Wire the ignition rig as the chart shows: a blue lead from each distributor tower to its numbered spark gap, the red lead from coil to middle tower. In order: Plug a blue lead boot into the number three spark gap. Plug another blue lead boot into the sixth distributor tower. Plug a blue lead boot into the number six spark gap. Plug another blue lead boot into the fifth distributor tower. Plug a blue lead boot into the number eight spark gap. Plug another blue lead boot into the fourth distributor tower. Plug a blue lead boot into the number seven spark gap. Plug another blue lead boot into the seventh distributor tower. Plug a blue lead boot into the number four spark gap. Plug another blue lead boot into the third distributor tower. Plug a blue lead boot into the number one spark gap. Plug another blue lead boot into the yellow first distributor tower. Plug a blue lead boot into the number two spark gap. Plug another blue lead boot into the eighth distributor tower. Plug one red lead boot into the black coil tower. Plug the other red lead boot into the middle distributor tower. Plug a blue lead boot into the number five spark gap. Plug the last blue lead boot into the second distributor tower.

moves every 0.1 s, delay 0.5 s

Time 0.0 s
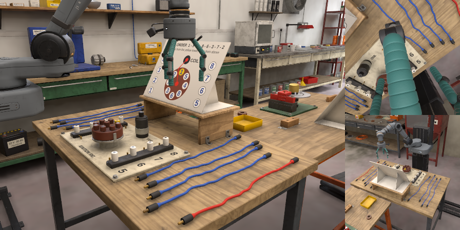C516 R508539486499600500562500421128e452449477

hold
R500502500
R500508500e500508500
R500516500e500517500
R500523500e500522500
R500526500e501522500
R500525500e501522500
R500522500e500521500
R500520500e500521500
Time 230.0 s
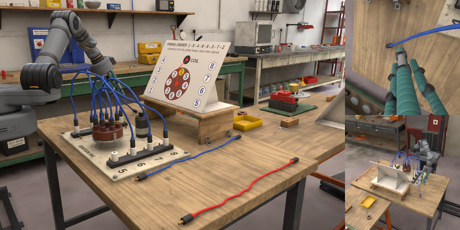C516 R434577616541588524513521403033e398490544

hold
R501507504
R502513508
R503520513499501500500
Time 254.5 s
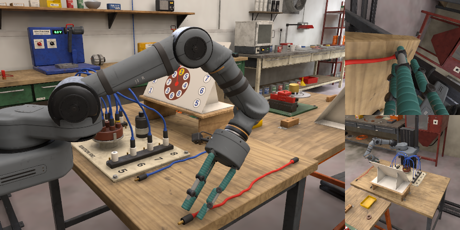C516 R514601402445570454528464411036e513507425

hold
hold
hold
R500499500
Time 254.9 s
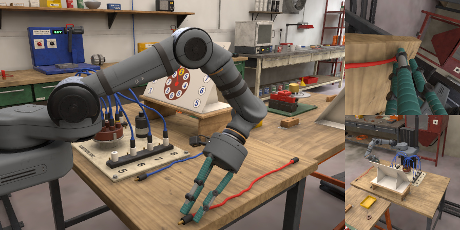C516 R513602401446570454528464411025e513507424

R500498501
R500496501
R500493500
R500489499
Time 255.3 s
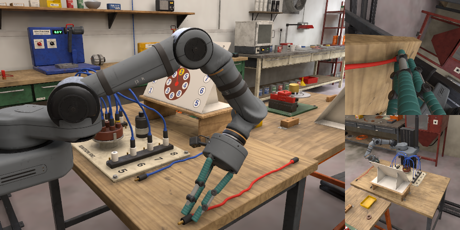C516 R513602401446570454528464411020e513507424

R499485500
R499482500
R499483500
R499486500
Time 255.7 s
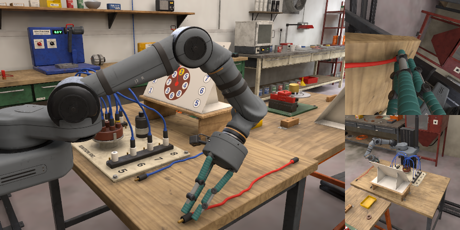C516 R513601401446570454528464411020e513506424

R500491500
R500496500
hold
hold
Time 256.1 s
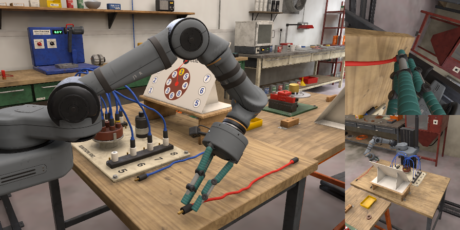C516 R513594401446571455528464411020e511502424

hold
R499493514507496501500
R498485530514492503500
R496478545519488505500
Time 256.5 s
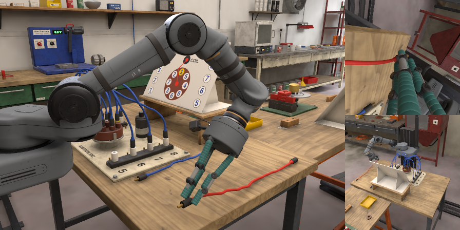C516 R512591401446570455528464411020e510499423

R496475553522486506500
R496474555524485505500
R495473556525484504500
R495472557525484504500
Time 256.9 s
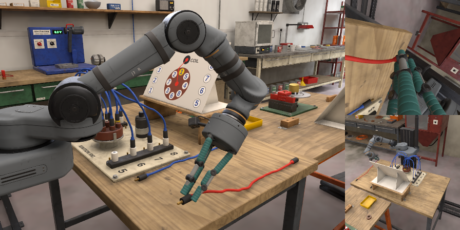C516 R512589405446573457532471410020e509498424

R495473556524484503500
R496473556524483501500
R495473556524482500500
R495473556524482499500
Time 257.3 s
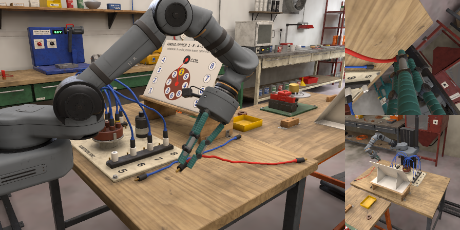C516 R510578428449581472553504415020e501489430

R496472557524482498500
R496472556523482497500
R495473556523482496500
R494474556523482496500
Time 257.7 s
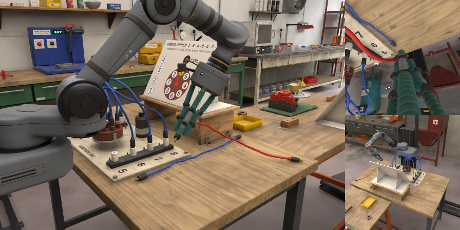C516 R508566453451587489572533439020e494482435

R494474556523482495500
R491478557522480495500
R486483558522479496500
R480493557520478498500e502513524
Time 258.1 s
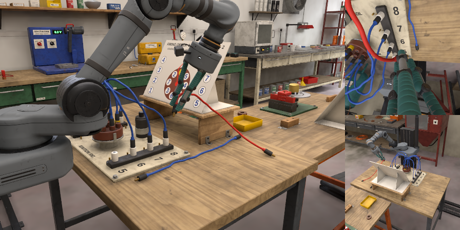C516 R506554478455589507586545475020e490480441

R474503554518477500500
R468515547514477504500
R463525541511478507500
R463531535510480508500
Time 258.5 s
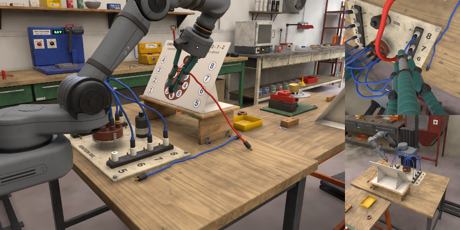C516 R502543503456586523589541517020e488480448

R465532528508484507500
R472530518505491504500
R480528510502497502500
R491521503
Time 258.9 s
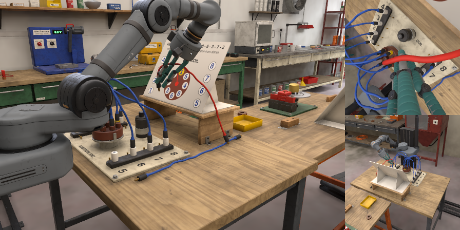C516 R489546525444579526575535556020e489488462

R498515500
hold
R500502500
R500500500500500499500
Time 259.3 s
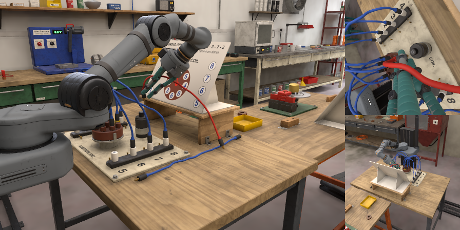C516 R475559536432570520558535573020e489498475

hold
hold
hold
R499504498
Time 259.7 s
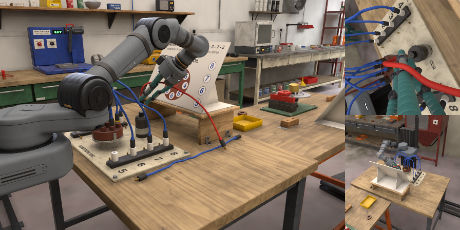C516 R473564536432570521558535573020e488500475

R498507497
R498508497
R500508499
R501507500
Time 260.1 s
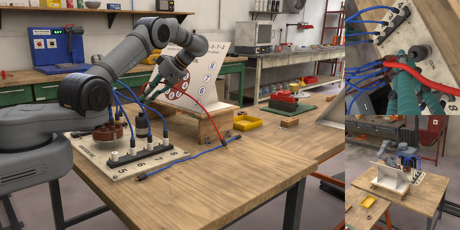C516 R473564536432570521559535573020e488499475

R501506500
R500506500
R500506500
R500504500
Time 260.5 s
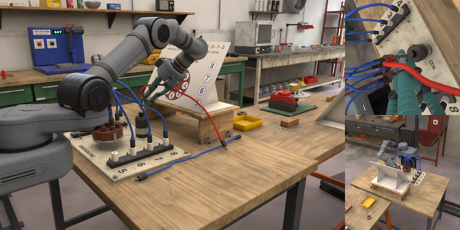C516 R473567535432570521559535573020e488499474

hold
hold
hold
R499506500
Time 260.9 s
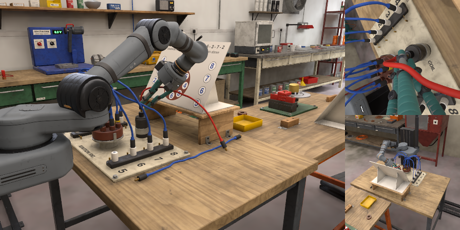C516 R473570535432570521559535573020e488500475

R499509500
R499511500
R499512500499499499500
R499513500
R499513501
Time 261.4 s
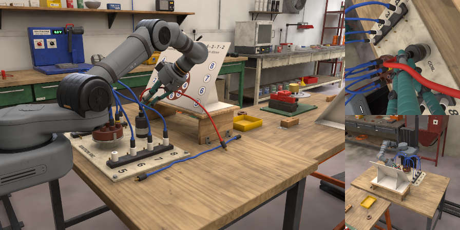C516 R473570535432570521559535573020e489501474

hold
hold
R499512500499499497500
R499513500498499496500
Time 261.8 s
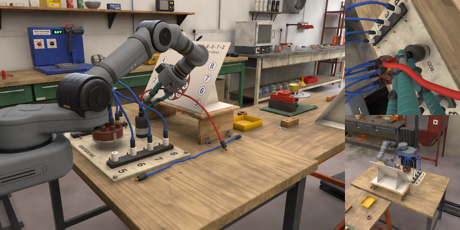C516 R473572535431569522559535573020e489502475

R499512500
R499511500498499497510
R499511500498499498506
hold
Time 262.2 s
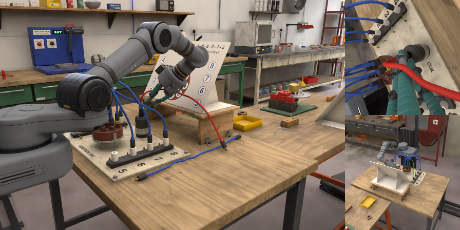C516 R473573535431569521558535573020e489503475

hold
hold
hold
hold
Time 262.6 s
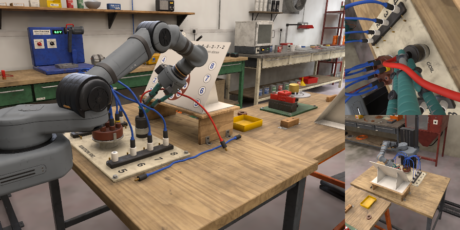C516 R473574535433571521559534573023e489502475

hold
R501498500
R505494499
R511488497500500500507
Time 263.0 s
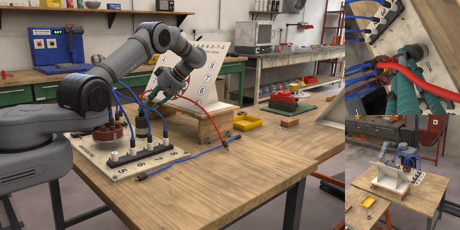C516 R472576535433571520559535573026e489503476

R520479494
R528470491500501499500
R530461487496507498500
R526455484491515498500
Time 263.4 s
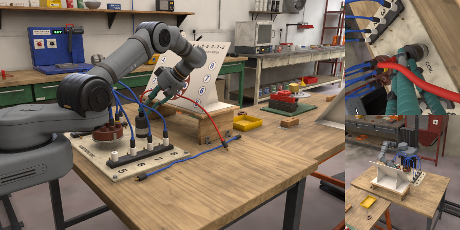C516 R473575535433572520559535573026e489502476

R517455483488523498500
R508460483487528497500
R504463483488531497500e478463464
R503462484489532498500e475466464
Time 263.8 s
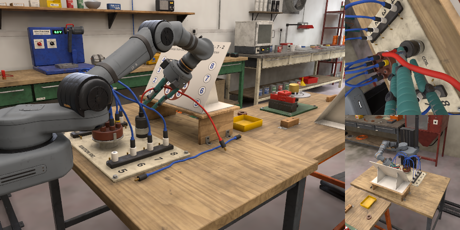C516 R481566533434572520560534573033e491501474

R504462483490533500500
R504463484492533501500
R504464484494533502500
R505464484495533503500
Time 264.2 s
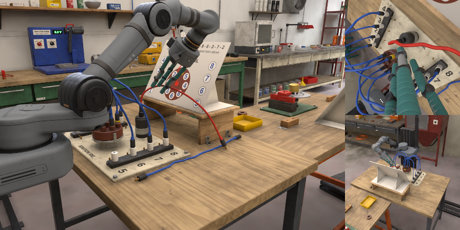C516 R489548526445579528580540544033e488487463

R507466484496533504500
R510470484497533504500
R514475482498534505500
R518480481498533506500
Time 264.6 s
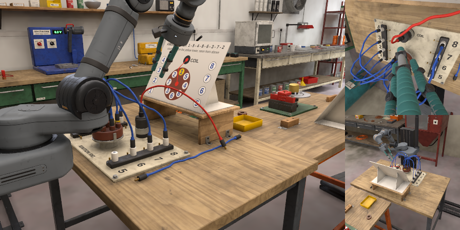C516 R491531519464585539591542494033e476473448

R524485481498533507500
R528490481499533508500
R531496481499533509500
R533501481499533509500
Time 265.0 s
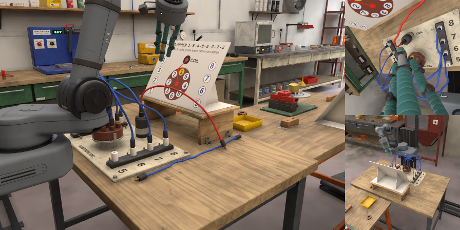C516 R494516512482586548574544449033e465466436

R532507484499532509500
R529513488499531510500
R526519491500532512500
R522523493500532513500
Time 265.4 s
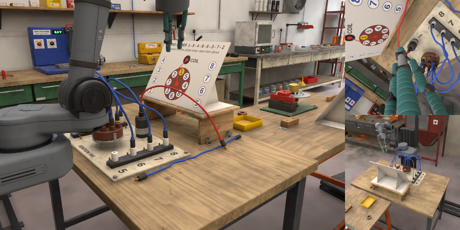C516 R504509503499586551534548419033e460464431

R519527496500531513500
R517531499499531513500
R516534502499531513500
R514536503499531513500
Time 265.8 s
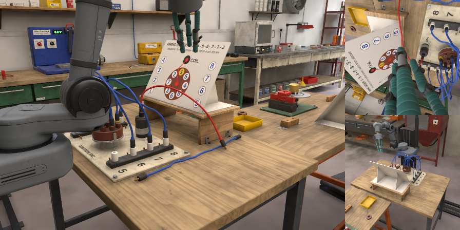C516 R518512496510588547485548414033e462465432

R513537503499531513500
R513537503499532513500
R514537503499532512500
R514538503498532511500
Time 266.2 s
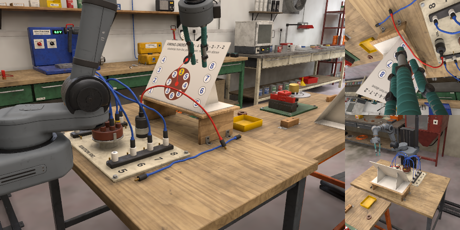C516 R527524494513590541438539432033e465466437

R513537503498532510500e518512515
R513536503498532510500e519513515
R514536502498533509500e518515518
R514536503498532508500
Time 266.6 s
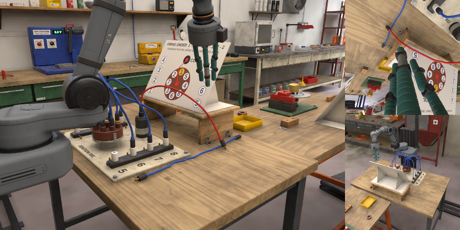C516 R533540495511594533407522469033e471468444

R511532503498528507500
R510525502498522505500
R507518501499517503500
R504512501499511501500
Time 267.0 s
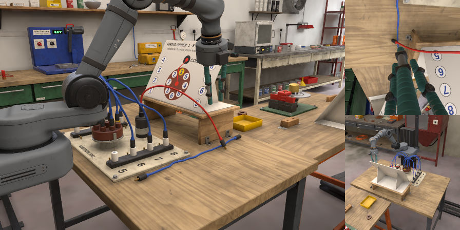C516 R539556497509596525402504517033e480474452

R502505501500506500500
R501501501500502500500
hold
hold
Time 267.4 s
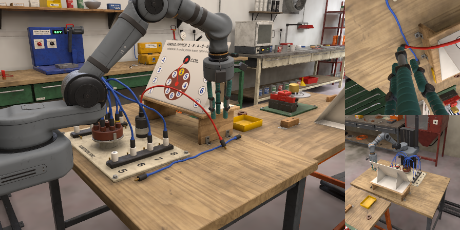C516 R544571498507598518417495556033e488482459

R498508504500502496500
R496516509499505492500
R494519512499507489500
R494520513499507488500
